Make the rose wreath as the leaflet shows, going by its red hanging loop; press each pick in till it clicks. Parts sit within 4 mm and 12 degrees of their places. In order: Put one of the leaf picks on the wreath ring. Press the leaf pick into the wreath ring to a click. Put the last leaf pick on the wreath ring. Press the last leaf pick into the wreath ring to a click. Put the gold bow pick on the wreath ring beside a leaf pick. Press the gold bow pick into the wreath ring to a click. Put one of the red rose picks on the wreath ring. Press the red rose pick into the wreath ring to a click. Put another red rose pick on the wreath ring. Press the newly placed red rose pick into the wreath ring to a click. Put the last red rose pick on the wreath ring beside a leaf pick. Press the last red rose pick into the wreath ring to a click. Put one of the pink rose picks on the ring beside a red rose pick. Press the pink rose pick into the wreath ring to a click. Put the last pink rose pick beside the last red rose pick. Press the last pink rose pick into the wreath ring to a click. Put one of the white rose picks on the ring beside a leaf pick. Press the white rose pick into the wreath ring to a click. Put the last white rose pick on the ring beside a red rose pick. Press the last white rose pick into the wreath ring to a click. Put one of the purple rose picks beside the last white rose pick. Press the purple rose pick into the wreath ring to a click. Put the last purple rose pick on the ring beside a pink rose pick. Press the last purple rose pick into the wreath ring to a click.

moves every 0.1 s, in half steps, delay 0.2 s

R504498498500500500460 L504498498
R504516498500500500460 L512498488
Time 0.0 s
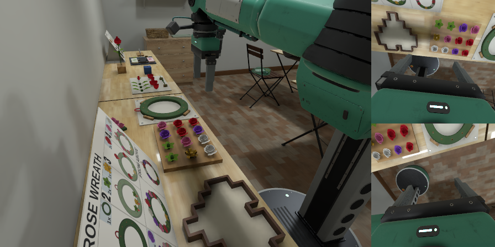C530 R531550495501600500476500597110e600496557 L513552398500600500477500597110e554509315

R506544499500500500462 L524498471
R507574501 L539498451
R509596500 L554498431
R509608500 L564498420
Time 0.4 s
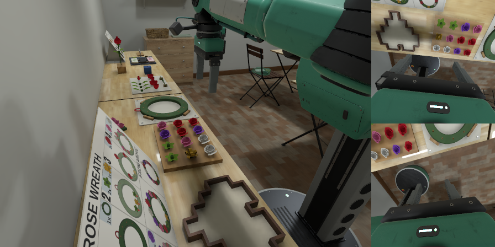C530 R531559495501600500476501597060e599501559 L517552393500600500477500597110e556509309

R508610498 L568498418
R502606490 L568498418
R494604477501498502500 L568498418e557504419
R490582469e448650511 L555500433
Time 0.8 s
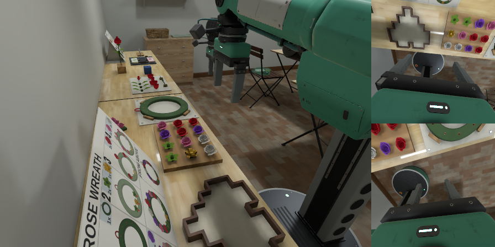C530 R532580495501600500475501597060e596507561 L529552378500600500477500597110e563510295

R490546474 L535500457
R490520483 L521498475
R492514484500502500500 L519498478
R493512479 L520498477
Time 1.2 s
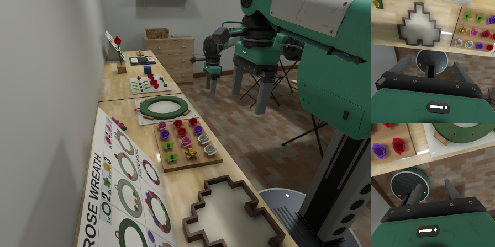C530 R529596489501600500475501597060e586544562 L539552365500600500477500597110e574511280

R491512476 L520498476
R490514478 L518498476
R489514476 L520500477
R475516454e448572454 L536500459
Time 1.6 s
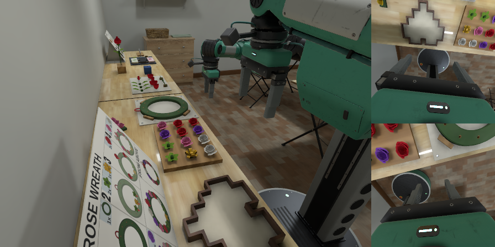C530 R527599484501600500475500597060e581561558 L542552360500600500477500597110e578512276

R457516425e417578430 L555498433
R447512404e400552421 L563498418
R444510398501498502500e399520424 L564498420
R442510403e405500427 L553498438
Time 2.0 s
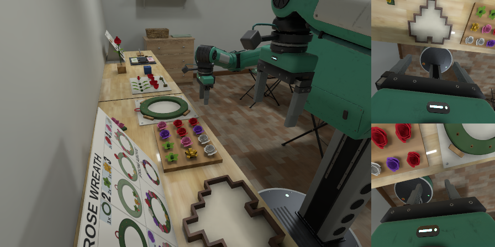C530 R518603470501600500475500597060e566574545 L552552348500600500477500597110e590514265

R443510405e412488428 L537498456
R443512405e416478429 L520498477
R440512404e420468427
R441512406e430484420
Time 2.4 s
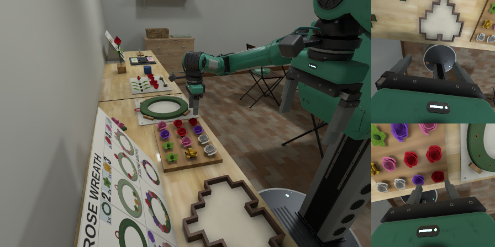C530 R507605452501600501474500597060e551573533 L560552338500600500477500597110e601516258

R444510407e441504411
R445512404e449514404
R443512405
R452512421
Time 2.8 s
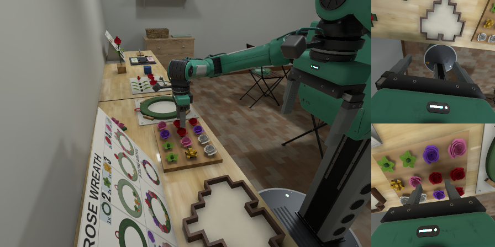C530 R492608428501600501474499597060e532571510 L560552338500600500477500597110e602517257

R464508442
R480504467
hold
hold
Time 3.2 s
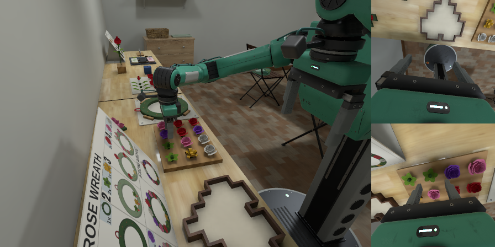C530 R484609415500600501474499597060e526571496 L560552338500600500477500597110e602517257

R502500504
hold
L502500499
hold
hold
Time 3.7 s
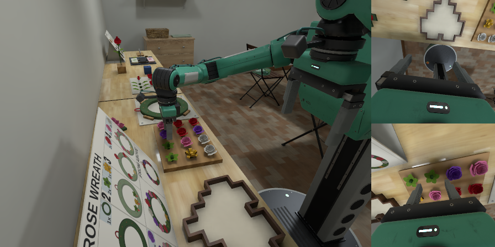C530 R484610415500600500474500597060e526571496 L560552338500600500477500597110e602517257

hold
R503530501500496500500
R502560499
R499566498
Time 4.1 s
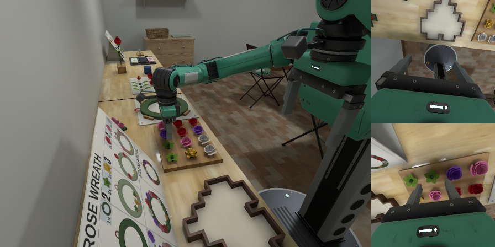C530 R484612415500600500473500596060e527573496 L560552338500600500477500597110e602517257

R500552500
R501534502
R503520501
R503508501
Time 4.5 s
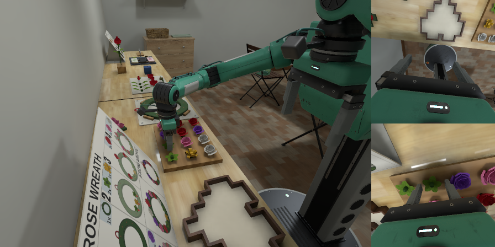C530 R484624414500600500472500596060e529578496 L560552338500600500477500597110e602517257

R503502501500498500500
R501498502
R501498502501500502483
hold
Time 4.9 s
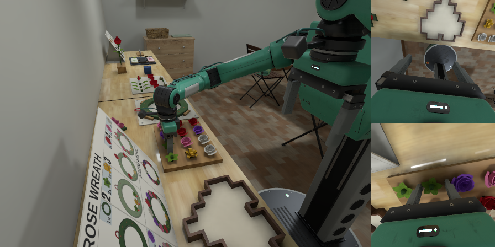C530 R484626414500600500472500596060e529578496 L560552338500600500477500597110e602517257

hold
hold
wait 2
R502470499
R502440504e488470503
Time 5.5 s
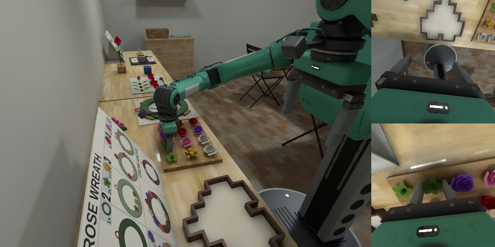C530 R484626414500600501472499596048e529578496 L560552338500600500477500597110e602517257

R501420522
R503418545499500498500
R506436574
R506462599
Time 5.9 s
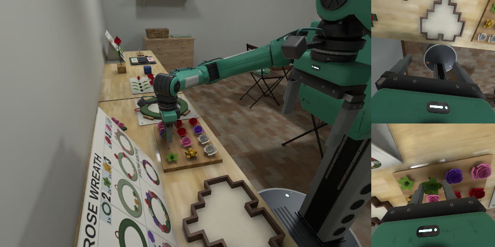C530 R484611419500600500472500596048e528571500 L560552337500600500477500597110e602517257

R507484609
R507496609500498500500
R506500612
R506498612
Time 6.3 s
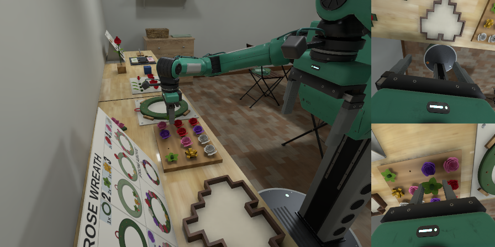C530 R485606441500600500471500596048e536568518 L560552338500600500477500597110e602517257

R505498610 L503498501
R506498612e553470572
R507498611
R507496609502498499500
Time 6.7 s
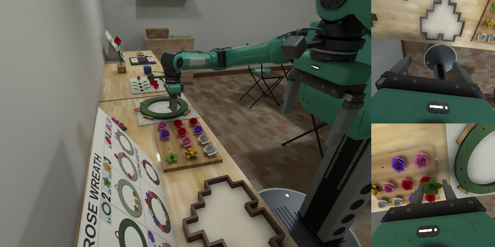C530 R486606465500600500471500596048e547563535 L560552338500600500477500597110e602517257

R506498608
R505498610
R507498609
R506498612501500502500
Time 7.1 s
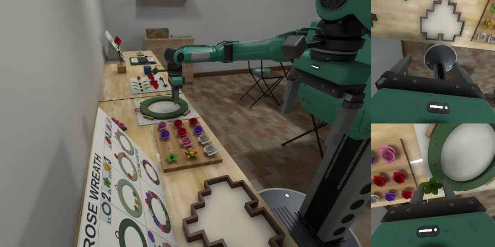C530 R487606489500600500470500595048e560557547 L560552338500600500477500597110e602517257

R507498609
R507498609
R506496608500498500500
R505496606
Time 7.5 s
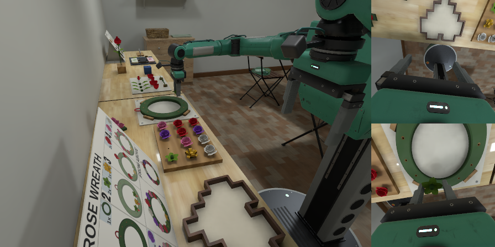C530 R488606513500600500470500595048e571550556 L560552338500600500477500597110e602517257

R505496588
R505498564
R504496531
hold
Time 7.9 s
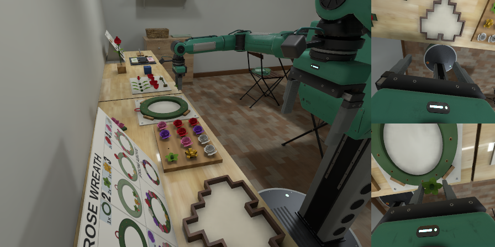C530 R488606532500600500469500595048e578545559 L560552338500600500477500597110e602517257

hold
hold
hold
hold
R503498497
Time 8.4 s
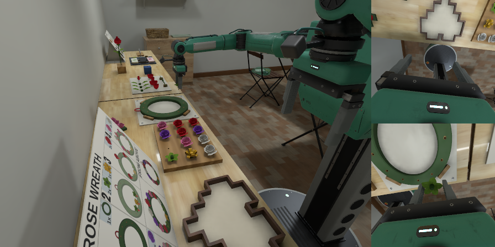C530 R488606533500600500469500595048e578544559 L560552338500600500477500597110e602517257

hold
R503496497
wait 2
R501528497
R499556498
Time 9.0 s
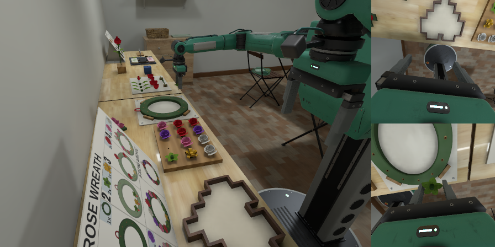C530 R489606533500600500469500595048e578544559 L560552338500600500477500597110e602517257

R499560498
R500546500
R502534499
R502524499
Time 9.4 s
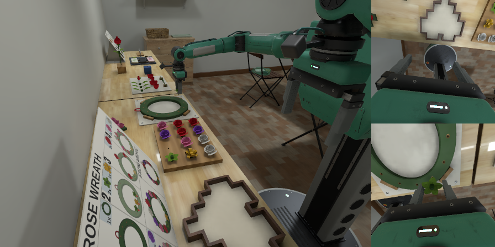C530 R488617533500600500469500595048e577548558 L560552338500600500477500597110e602517257

R504520498
R502518499
R502510499
hold
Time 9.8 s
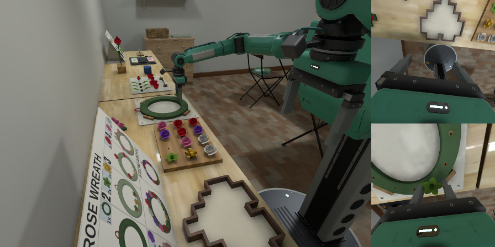C530 R488622533500600500469500595048e576549558 L560552338500600500477500597110e602517257

hold
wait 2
R502496499500500500510
R502496499500500500509
hold
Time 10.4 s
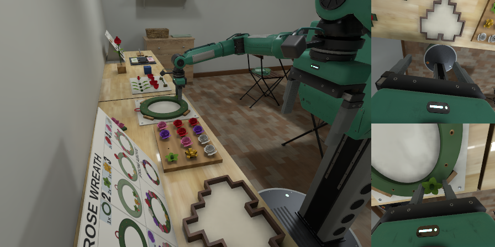C530 R488624533500600500469500595048e576549558 L560552338500600500477500597110e602517257

hold
R501484497
R503462497
R503454497
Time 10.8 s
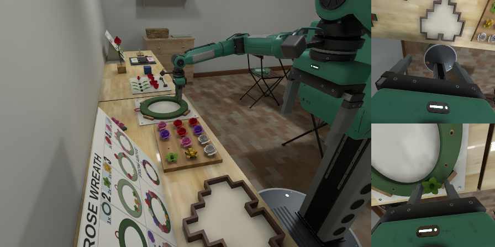C530 R488623533500600500469500595057e576549558 L560552338500600500477500597110e602517257

R503470497
R502488495
hold
hold
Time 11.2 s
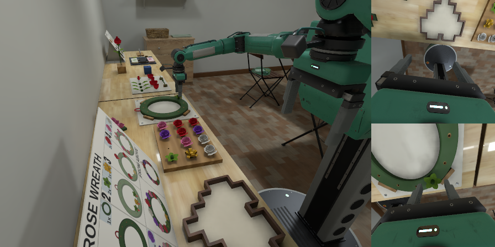C530 R488617532500600500469500595057e577547558 L560552338500600500477500597110e602517257

R504496498500500500460
R504496498500500500460
R502496499501500502460
R502498499501500502465
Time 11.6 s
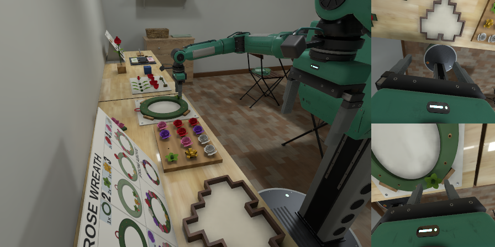C530 R488616532500600500469500595045e577547558 L560552338500600500477500597110e602517257

R502498499500500500500
hold
R502498499
R502512499
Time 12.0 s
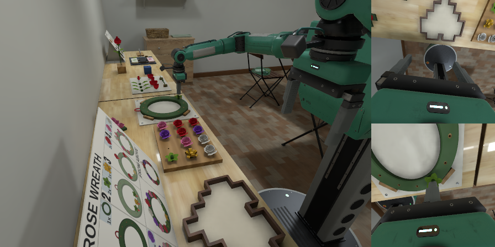C530 R488617532500600500469500595000e577547558 L560552338500600500477500597110e602517257

R504524498
R504530498
R502532499e491508495
R502532499e491508495
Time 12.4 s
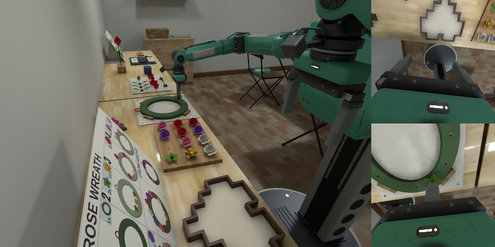C530 R488619532499600500469500595000e577548558 L560552338500600500477500597110e602517257

Re494508496
hold
hold
R502504499
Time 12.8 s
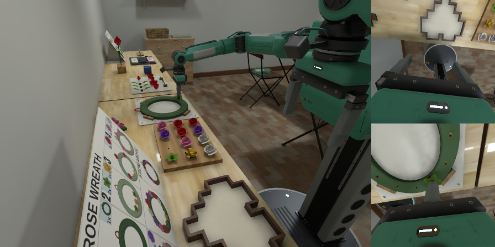C530 R488619532499600500470499595000e576548558 L561552337500600500477500597110e602517257

R503474497499500498540
R502442477500500500540
R506422451500500500540
R507444420500500500537
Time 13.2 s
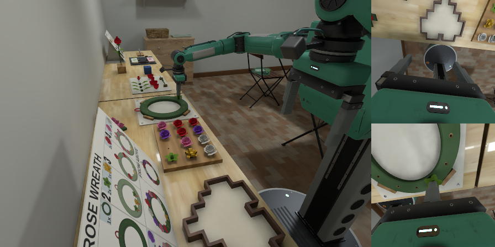C530 R488616531500600500469500595012e577547558 L560552338501600500477500597110e602517257

R503478397
R502498385
R501500383
R502500385e446530463
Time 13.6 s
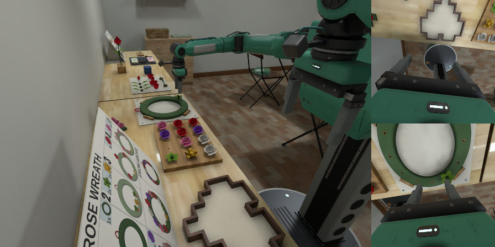C530 R488607513500600500469500595060e570550555 L560552338500600500477500597110e602517257

R504500386500502500500
R504500384
R504502384
R502502385
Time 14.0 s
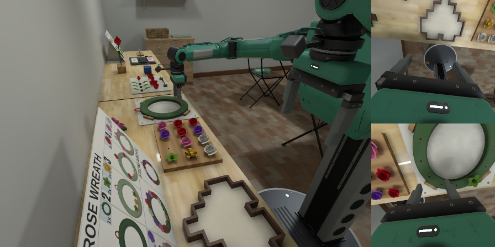C530 R488607488500600501470499595060e559557546 L560552338500600500477500597110e602517257

R503502386
R504502386498500501500
R504502386
R504500386500502500500e443522420
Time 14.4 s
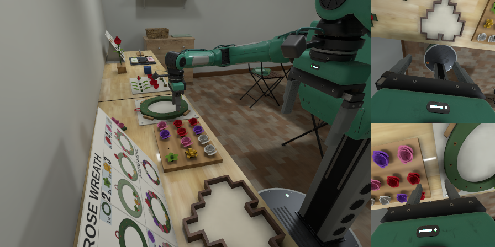C530 R488608467500600501470499595060e549563537 L560552338500600500477500597110e602517257

R504500384e445520415
R503500386e451520413
R503502386e454516409
R503502386
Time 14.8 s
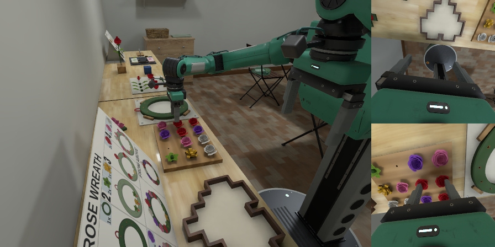C530 R489609439500600501471499596060e535570515 L560552338500600500477500597110e602517257

R503502386
R503500388
R505500392498502501500
R505500410
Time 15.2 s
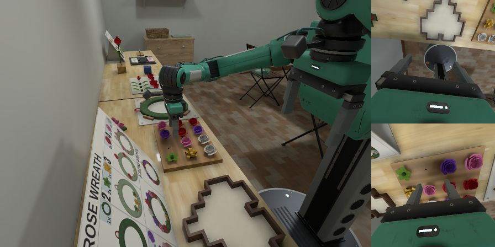C530 R489609414500600501471499596060e526572494 L560552338500600500477500597110e602517257

R503500435
R502500466
hold
R501498502
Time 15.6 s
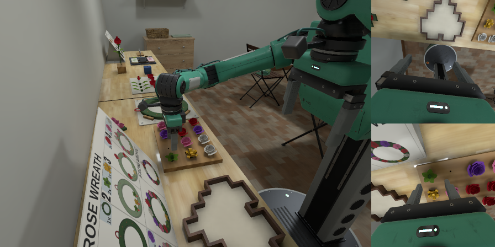C530 R489610396500600501472499596060e524573481 L560552337500600500477500597110e602517257

hold
hold
hold
hold
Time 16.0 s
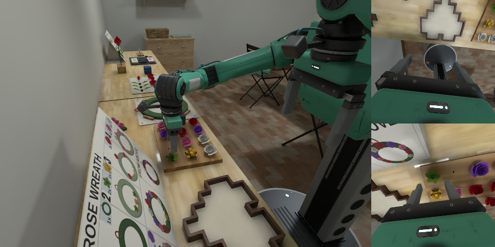C530 R489610396500600500472500596060e524573481 L560552338500600500477500597110e602517257

R500498504
hold
hold
hold
R501530502
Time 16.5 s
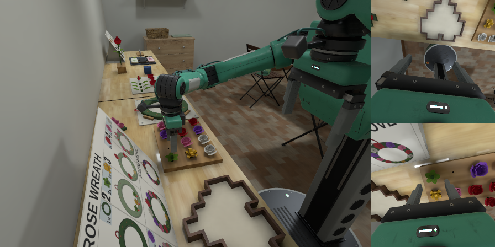C530 R489610396500600500472500596060e524573481 L560552338500600500477500597110e602517257

R501560502
R501566502e509522500
R501554502
R501536502
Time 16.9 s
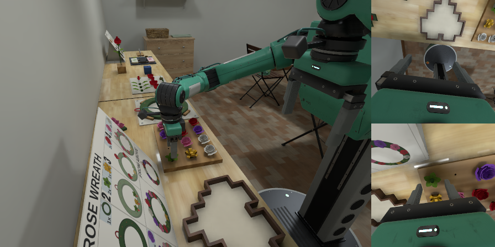C530 R489620396500600500472500596060e525577481 L560552338500600500477500597110e602517257

R501520502
R501506502
hold
hold
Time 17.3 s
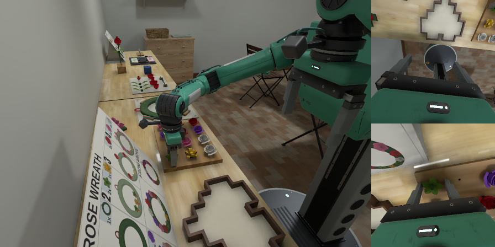C530 R489625396500600500472500596060e526579482 L560552338500600500477500597110e602517257

R501498502500500500484
hold
hold
hold
hold
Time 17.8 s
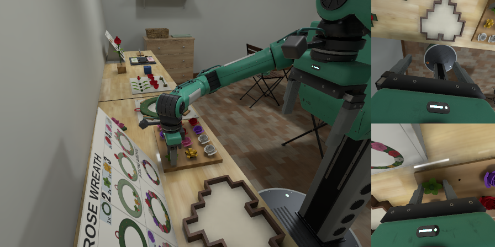C530 R489625397500600500472500596048e526579482 L560552338500600500477500597110e602517257

hold
R503470501
R502440504
R503416521
R505412544e490458535
R506432574e495446571
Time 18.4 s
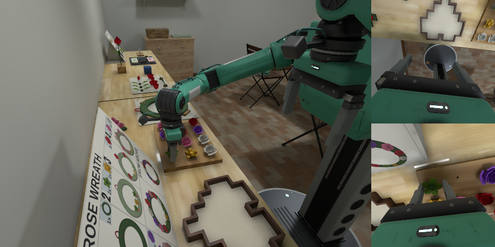C530 R489617397499600500472500596048e525575483 L560552338500600500477500597110e602517257

R509460600e510458592
R510482612e526482598
R509494615499498498500e535488599
R510498617
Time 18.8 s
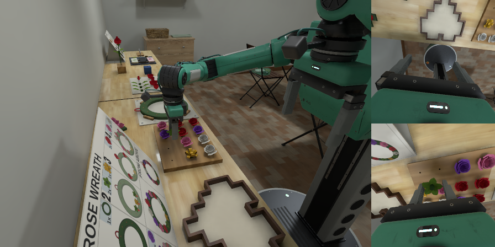C530 R490605411499600500472500596048e525567496 L560552338500600500477500597110e602517257

R511498614
R511498614
R511498614
R510500612502498499500
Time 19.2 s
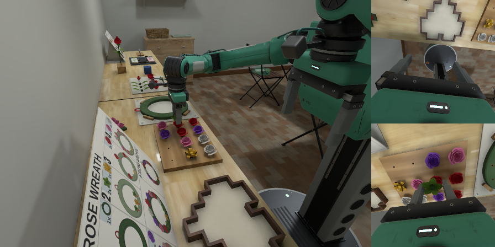C530 R492605436500600499471501596048e534565518 L560552338500600500477500597110e602517257

R510498612
R509498615
R510498612
R510498612
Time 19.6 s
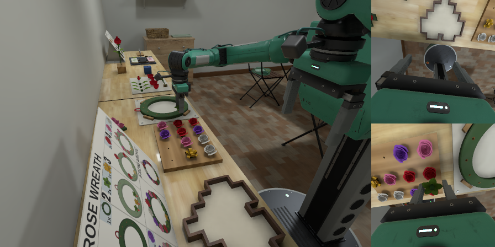C530 R494604463500600500470500595048e551559540 L560552338500600500477500597110e602517257

R510498612501498502500
R510498612
R510498608
R508498589
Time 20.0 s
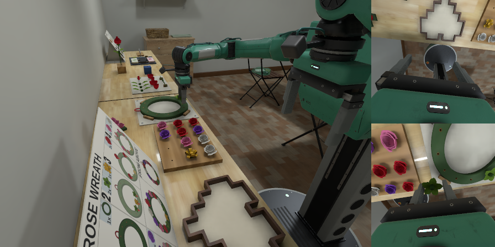C530 R496605488500600500469500595048e566551553 L560552338500600500477500597110e602517257

R506498566
R505496535
hold
R502498499
